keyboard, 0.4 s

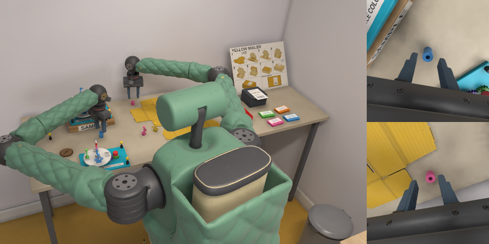R -226 1091 1775, 0 100 -1, -98 0 -22, 39. L -357 1099 1458, 0 100 0, 81 0 -59, 40. Camera 1155, 4 58 82, 100 -6 0

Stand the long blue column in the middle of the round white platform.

R> a2 f14 w6
